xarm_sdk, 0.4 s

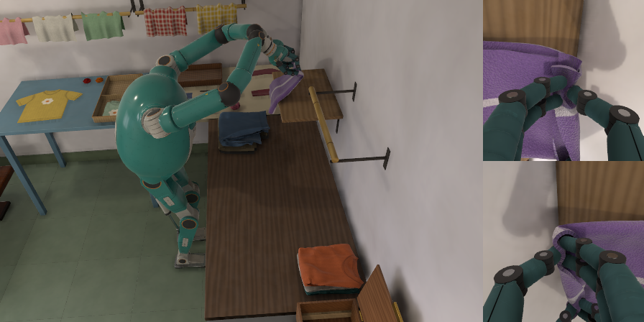R 639 -21 1270, 74 0 -68, -68 -1 -74, 0, tips 0 -8 145, 12 4 147, -12 4 147. L 638 98 1243, 73 -1 -68, 68 1 73, 1, tips 0 12 145, 12 -4 146, -12 -8 144. Base. Camera 332 -1594 2170, 2 74 -67, 100 -7 -5
right.set_servo_cartesian([639.2, -21.4, 1270.0, -132.5, -0.5, -89.8])
right.set_gripper_position(0)
right.move_thumb(0.0, -7.9, 145.3)
right.move_index(11.5, 4.1, 147.1)
right.move_middle(-11.5, 3.9, 147.2)
left.set_servo_cartesian([638.4, 97.9, 1242.6, 132.9, 0.9, 89.9])
left.set_gripper_position(6)
left.move_thumb(0.0, 11.9, 144.5)
left.move_index(11.5, -4.3, 145.9)
left.move_middle(-11.5, -7.8, 144.0)
base.move(0.0, 0.0, 0.0)

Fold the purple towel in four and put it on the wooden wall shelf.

right.set_servo_cartesian([682.3, -20.9, 1266.2, -130.2, -0.4, -89.8])
right.move_thumb(0.0, 9.5, 136.1)
right.move_index(11.5, -10.5, 139.8)
right.move_middle(-11.5, -11.5, 139.2)
left.set_servo_cartesian([680.3, 98.5, 1238.7, 130.5, 0.7, 89.9])
left.set_gripper_position(2)
left.move_thumb(0.0, -2.2, 138.0)
left.move_index(11.5, 7.8, 139.9)
left.move_middle(-11.5, -1.5, 141.7)
base.move(-0.2, -0.3, 0.0)
